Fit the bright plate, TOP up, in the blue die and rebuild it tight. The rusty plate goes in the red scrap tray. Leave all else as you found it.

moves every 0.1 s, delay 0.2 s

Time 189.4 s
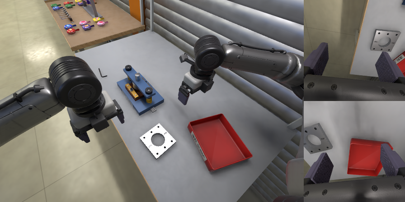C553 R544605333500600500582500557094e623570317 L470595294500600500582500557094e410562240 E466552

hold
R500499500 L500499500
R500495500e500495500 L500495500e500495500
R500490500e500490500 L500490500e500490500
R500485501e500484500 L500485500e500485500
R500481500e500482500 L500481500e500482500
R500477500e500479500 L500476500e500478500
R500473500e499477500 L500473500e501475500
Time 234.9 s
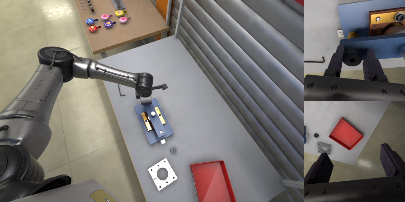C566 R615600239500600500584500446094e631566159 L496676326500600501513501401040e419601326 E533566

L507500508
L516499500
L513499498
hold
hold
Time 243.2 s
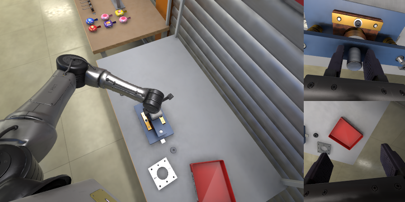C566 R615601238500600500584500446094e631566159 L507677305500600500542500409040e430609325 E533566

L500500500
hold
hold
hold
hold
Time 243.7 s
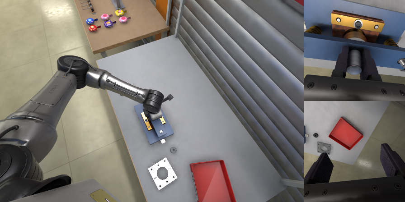C566 R615601238500600500584500446094e631566159 L507678305500600500541500409025e431610325 E533566

hold
L500492500
L500483500
L501469501
L502460502
L509466508
L518476516
L528493524
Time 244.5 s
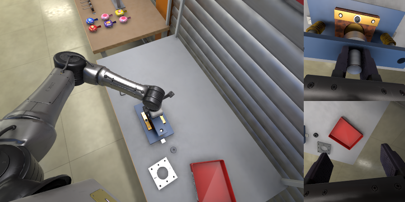C566 R615601238500600500584500446094e631566159 L507668305499600500541500409025e430607326 E533566

L535508531
L539520535e536508497
L541522536e541509495
L541520536e542507494
L537518533e540507492
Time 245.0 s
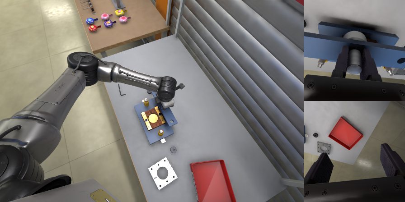C566 R615601238500600500584500446094e631566159 L522674319500600499541500409025e442607327 E533566

L526520524e532509491
L515523514e523511491
L506521506e514510493
L502514503e508508495
L502508503e505505497
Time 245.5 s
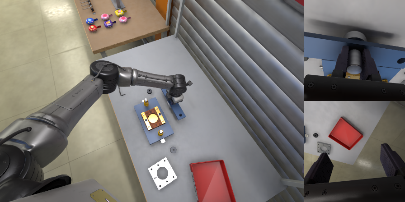C566 R615601238500600500584500446094e631566159 L536688330500600500541500409025e459613322 E533566

L501510503500500500515e503503497
L501505502
hold
hold
hold
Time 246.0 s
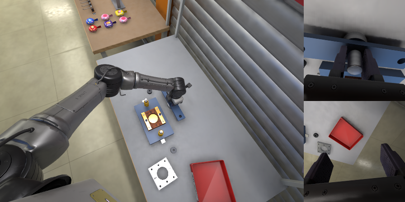C566 R615601238500600500584500446094e631566159 L536694331500600500541500409030e462616320 E533566

hold
L499501499500499500500
hold
hold
hold
L499494499
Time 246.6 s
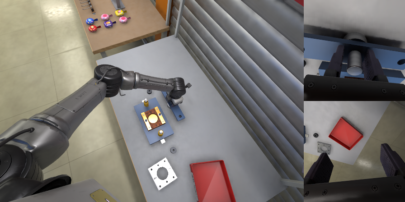C566 R615601238500600500584500446094e631566159 L536694331500600500542500409040e462616319 E533566

L499485499
L500472501
L499464501500502500500
L495468497500510500500
L490477492500520500483
L484488487500532500500e485487509
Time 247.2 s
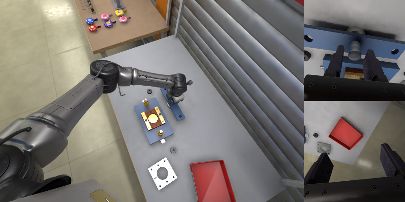C566 R615601238500600500584500446094e631566159 L536684331500600500541500409040e459612323 E533566

L480495485500542500500
L477500483500549501500
L475501481500552501500
L475500480499554500500
L475499480499554500500e481487506
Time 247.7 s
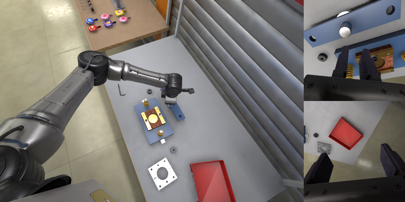C566 R615601238500600500584500446094e631566159 L528677325500600501481501402023e450606327 E533566

L474499481500554500500e484485506
L475500481500554500500
L475500481500553500500
L475500480500553501500
L475499480500554501500
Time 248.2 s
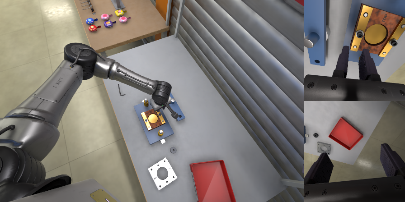C566 R615601238500600500584500446094e631566159 L515677314501600500408501460023e440600329 E533566

L475499481500553500500
L477500482499548500500e490487503
L480500485500542500500
L486500489500532500500
L490500493500521500500
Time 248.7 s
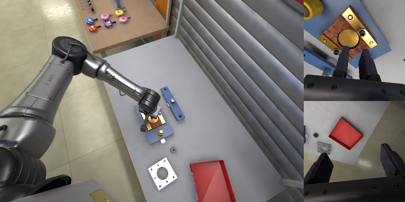C566 R615601238500600500584500446094e631566159 L502677304500600500414500550023e433594331 E533566

L495500497500510501500
hold
hold
L500500500
L500501500
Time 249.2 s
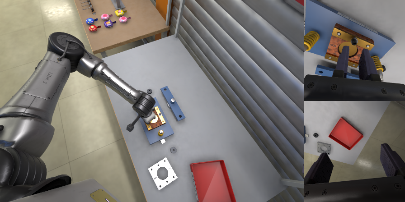C566 R615601238500600500584500446094e631566159 L497677301500600500436500577023e432592331 E533566

L500508500
L500516500
L499522499
L500525499
L500521500
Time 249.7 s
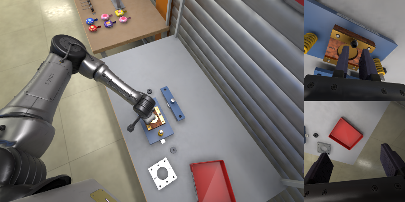C566 R615601238500600500584500446094e631566159 L497681301500600500435500576023e433594331 E533566

L500514500500500500477
L500506501
hold
hold
hold
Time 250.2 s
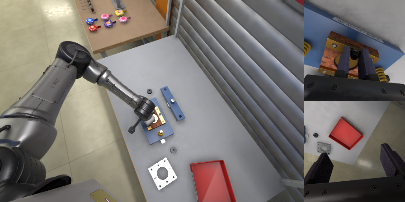C566 R615601238500600500584500446094e631566159 L497689301500600500435500576015e434599329 E533566

hold
hold
L500500500500476499500
L500500500500452499500
L500500500500440500500
L500500500500439500500e488515493
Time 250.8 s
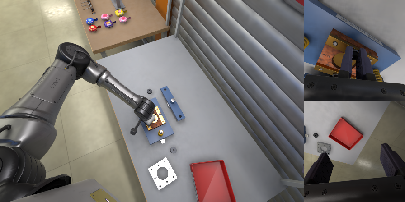C566 R615601238500600500584500446094e631566159 L497689301500600500420500560012e433600329 E533566

L500500500500440500500
L500500500500445500510
L500500500500464500506
hold
hold
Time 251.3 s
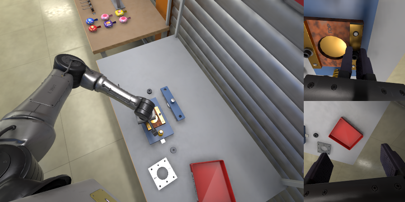C566 R615601238500600500584500446094e631566159 L497689301500600500407500463012e427609325 E533566

hold
hold
hold
L508500495
L513499490
L504499488
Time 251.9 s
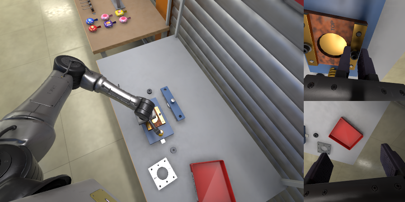C566 R615601238500600500584500446094e631566159 L497689301500600500409500458018e426610324 E533566

L493499490
L487500501
L486500511
L485501517
L486501518
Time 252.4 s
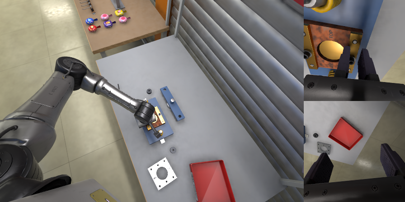C566 R615601238500600500584500446094e631566159 L498689297501600500409501459019e426611324 E533566

L496501515
L508501510
L514500499
L514499489
L515499483e514504500
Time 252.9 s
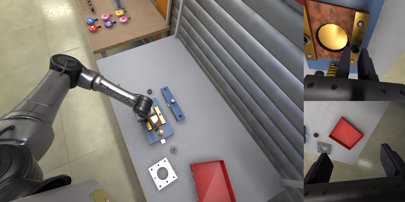C566 R615601238500600500584500446094e631566159 L496689304500600500409500458018e425609325 E533566

L513499483e512504500
L503498486e501503499
L492499491e490500499
L487499501
L487500511
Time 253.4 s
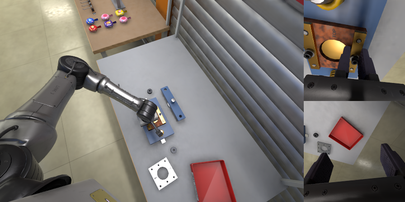C566 R615601238500600500584500446094e631566159 L499689297499600500409499458018e429611324 E533566

L486500516
L486501518
L497501515
L508501510
L514500499
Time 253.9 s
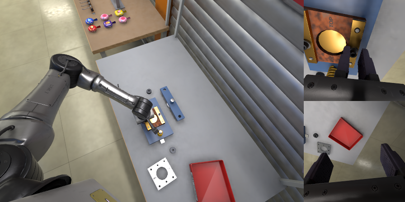C566 R615600238500600500584500446094e631566159 L495688302501600500409501459019e423608325 E533566

L513499489
L515499483
L514499482
L503499485
L492499491
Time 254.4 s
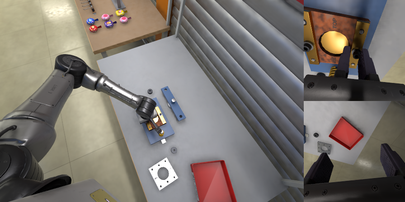C566 R615601238500600500584500446094e631566159 L498689302498600500409499458019e429610325 E533566

L487499501
L487500511
L486500517
L487500518
L497501515
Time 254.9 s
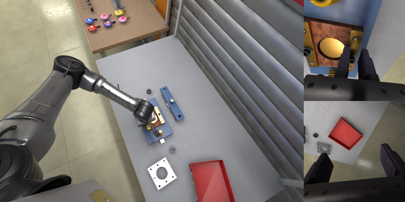C566 R615600238500600500584500446094e631566159 L497688298501600500409501459019e425610324 E533566

L508501509
L514500499
L513499489
L514499483
L514499482
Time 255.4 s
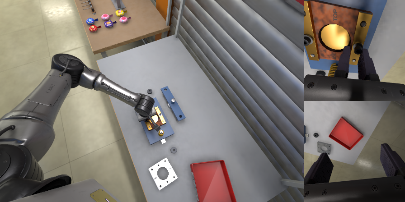C566 R615601238500600500584500446094e631566159 L497688304499600500409499458020e426609325 E533566

L503499485e503501500
L492499491
L486499502
L487500511
L487501515
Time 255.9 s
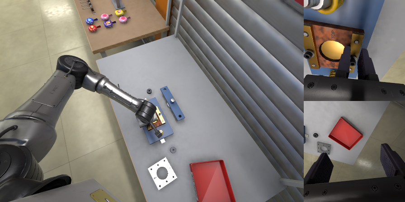C566 R615601238500600500584500446094e631566159 L498688297500600500409500458018e428610325 E533566

L488501515
L498501513
L509500508
L514499498
L513499489
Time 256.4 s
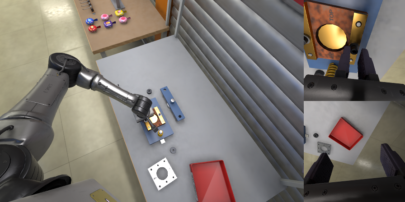C566 R615601238500600500584500446094e631566159 L495688304500600500409500458018e424607325 E533566

L514499485
L512499485
L502499487
L491499492
L486499501
